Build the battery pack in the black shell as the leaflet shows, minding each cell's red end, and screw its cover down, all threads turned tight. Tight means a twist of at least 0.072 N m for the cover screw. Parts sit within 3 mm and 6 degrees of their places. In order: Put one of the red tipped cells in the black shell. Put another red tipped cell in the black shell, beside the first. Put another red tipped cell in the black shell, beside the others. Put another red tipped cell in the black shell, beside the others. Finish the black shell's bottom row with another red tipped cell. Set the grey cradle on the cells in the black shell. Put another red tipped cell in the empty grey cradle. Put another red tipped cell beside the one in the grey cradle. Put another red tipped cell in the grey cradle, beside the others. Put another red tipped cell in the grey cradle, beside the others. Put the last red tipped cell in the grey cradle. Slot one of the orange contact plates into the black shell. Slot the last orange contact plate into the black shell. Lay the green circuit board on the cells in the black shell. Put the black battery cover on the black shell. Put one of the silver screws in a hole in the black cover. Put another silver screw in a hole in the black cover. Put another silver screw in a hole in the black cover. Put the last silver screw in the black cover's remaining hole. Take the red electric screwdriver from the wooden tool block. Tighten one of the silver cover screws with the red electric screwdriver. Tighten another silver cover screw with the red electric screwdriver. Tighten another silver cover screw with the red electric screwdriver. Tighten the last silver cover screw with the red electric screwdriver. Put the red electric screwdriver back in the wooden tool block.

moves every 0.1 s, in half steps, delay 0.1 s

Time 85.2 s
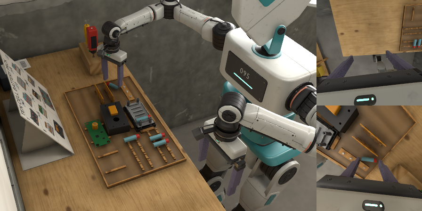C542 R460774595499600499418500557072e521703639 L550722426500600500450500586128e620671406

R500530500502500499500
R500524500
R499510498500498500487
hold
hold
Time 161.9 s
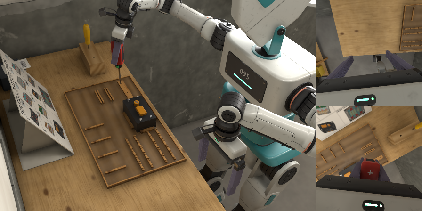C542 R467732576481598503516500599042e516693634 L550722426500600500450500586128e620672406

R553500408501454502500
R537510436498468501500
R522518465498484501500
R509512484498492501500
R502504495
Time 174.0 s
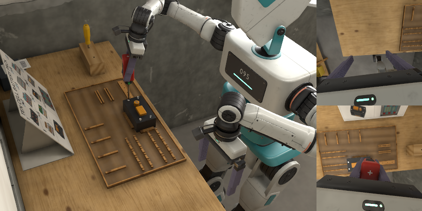C542 R476736557477597495480501598042e513693630 L550722426500600500450500586128e620672406

hold
hold
hold
R500502500
R500506500
R501510502
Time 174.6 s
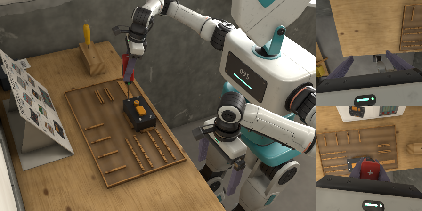C542 R476736557477597495482501598042e512693629 L550722426500600500450500586128e620672406

R501512502
R500514500
R500518500
R500520500
R500522500
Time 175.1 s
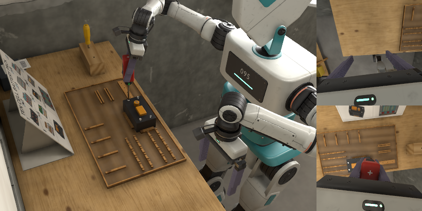C542 R476737557476597495482501598042e512693630 L550722426500600500450500586128e620672406

hold
hold
hold
hold
R499512498497496499500
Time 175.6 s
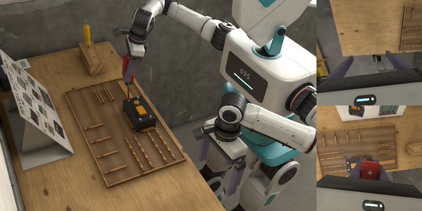C542 R476738558476597496481500598042e512693630 L550722426500600500450500586128e620672406

R499508498497490499500
R501504497497490499500
R501498497497494499500
R499496498497498499500
R499492498
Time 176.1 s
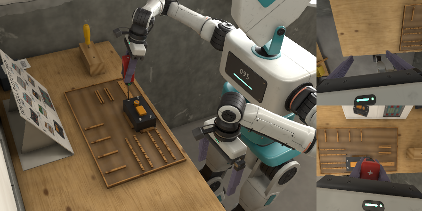C542 R476738557477597494472500596042e513694630 L550722426500600500450500586128e620672406

R499490498497504499500
R501488497498506501500
R501486497498508501500
R500486500497510499500
R500486500497510499500
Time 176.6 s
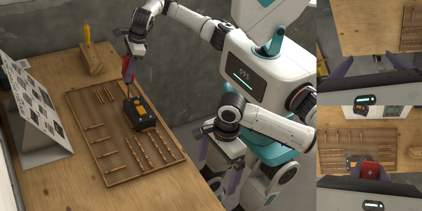C542 R476737557477597494474500597042e513693630 L550722426500600500450500586128e620672406

R500488500
hold
hold
hold
R500498500501498502500
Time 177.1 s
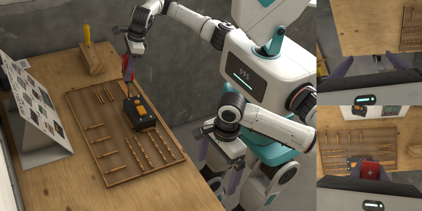C542 R476736557478597494477501597042e512693630 L550722426500600500450500586128e620672406

R500502500501496502500
R502506499501492502500
R504508499500490500500
R502504499500492500500
R502500499500494500500
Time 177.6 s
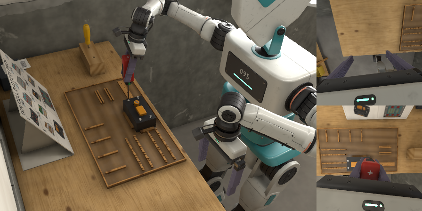C542 R476737557477597493472500596042e513694630 L550722426500600500450500586128e620672406

R502496499499496498500
R502492499
R500490500
R500490500
R500492500
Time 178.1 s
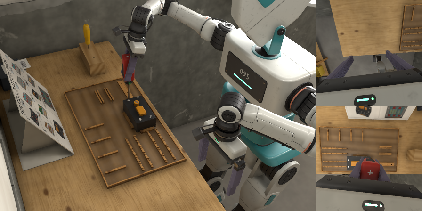C542 R476736557478597492469501595042e513694630 L550722426500600500450500586128e620672406

hold
hold
hold
R511478490500502500500
R526460476500504500500
R553468450500510500500
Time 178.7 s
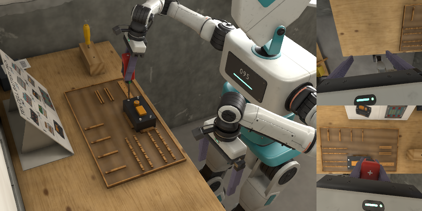C542 R477734556478597492470501595042e512693629 L550722426500600500450500586128e620672406

R576486425500516500500e466468440
R586496417502518499500e463460424
R581500423500516500500
R556518447500512500500
R529532473499506498500
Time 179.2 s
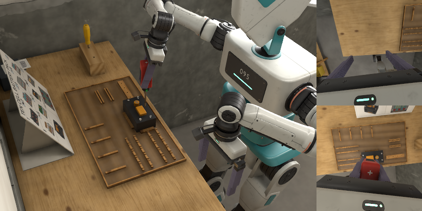C542 R494729539477597496481500598042e504684612 L550722426500600500450500586128e620672406

R511524490
hold
hold
hold
R500504500
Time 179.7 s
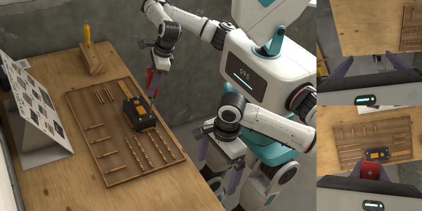C542 R500734534477597496485501599042e502685608 L550722426500600500450500586128e620672406

R499508498
R499508498
R500508500
R500512500
R502516499
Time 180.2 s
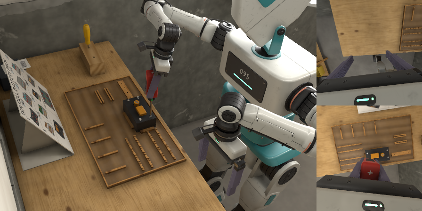C542 R500736534476597496485500599042e502686608 L550722426500600500450500586128e620672406

R502518499
hold
hold
R500520500
hold
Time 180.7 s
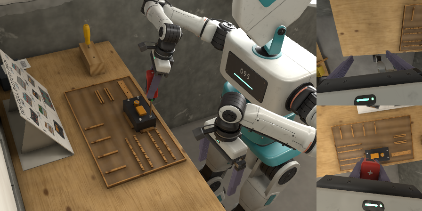C542 R500736534476597497486500599042e502686608 L550722426500600500450500586128e620672406

hold
R500520500
hold
R500520500497500499500
hold
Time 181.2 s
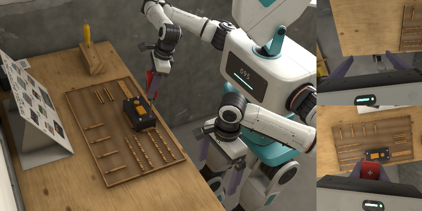C542 R500737534476597497485500599042e502686608 L550722426500600500450500586128e620672406

hold
R499520498
hold
hold
R500520500
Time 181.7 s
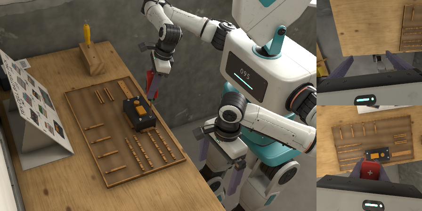C542 R500737534476597496486500599042e502686608 L550722426500600500450500586128e620672406

hold
R499520498
R499520498
hold
hold
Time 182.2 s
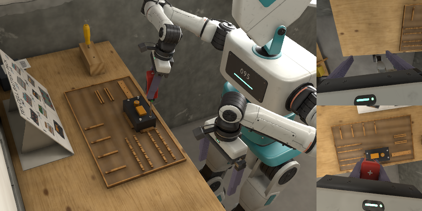C542 R500737534476597496486500599042e502686608 L550722426500600500450500586128e620672406

R500520500
hold
hold
R499520498
hold
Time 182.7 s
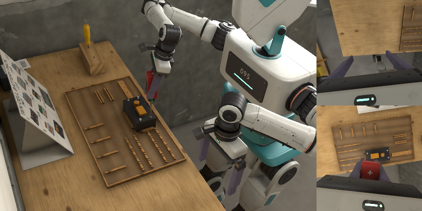C542 R500737534476597496485500599042e502686609 L550722426500600500450500586128e620672406

hold
hold
hold
hold
hold
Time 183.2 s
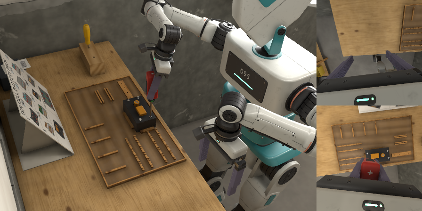C542 R500738533476597496483500599042e502686608 L550722426500600500450500586128e620672406

R500512500497502499500
R500508500497500499500
R499502498499496498500
R499498498499490498500
R501496497497486499500
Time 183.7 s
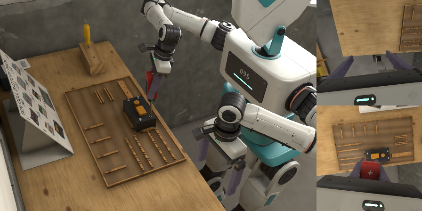C542 R500738533476597496482500598042e502687609 L550722426500600500450500586128e620672406

R502494499497486499500
R501492497
R501492497500496500500
R500488500
R500486500
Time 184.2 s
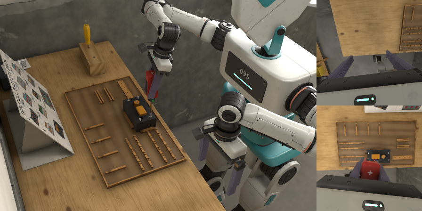C542 R500737533477597493472501596042e502687610 L550722426500600500450500586128e620672406

hold
hold
hold
R488490496500506500500
R473482488500510500500
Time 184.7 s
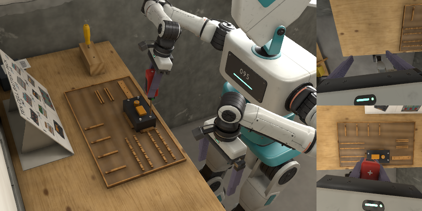C542 R500735533477597493472501596042e502686610 L550722426500600500450500586128e620672406

R462480481500514500500
R457484481500518500500
R468500486500514500500
R483518493
R495516498499502503500
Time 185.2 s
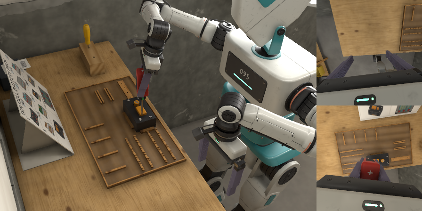C542 R491731529477597496484501599042e500685604 L550722426500600500450500586128e620672406

hold
hold
R500498500
R500500500
R500504500
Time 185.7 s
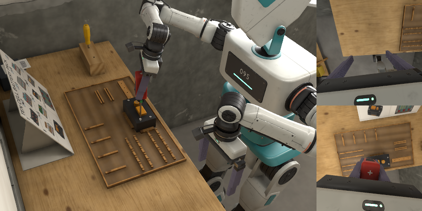C542 R490734529476597496486501599042e500686605 L550722426500600500450500586128e620672406

R503508501
R503508501
R500508500
R500512500
R502516499499498498500
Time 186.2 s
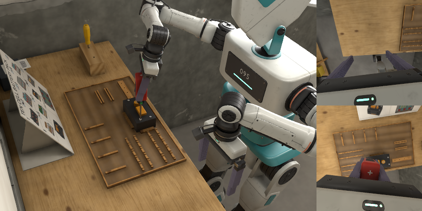C542 R490736529476597496486500599042e500687605 L550722426500600500450500586128e620672406

R499518498
hold
R500520500499500498500
hold
hold
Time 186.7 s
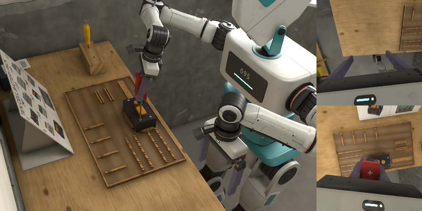C542 R490736529476597496485500599042e500687605 L550722426500600500450500586128e620672406

hold
hold
R500520500
hold
hold
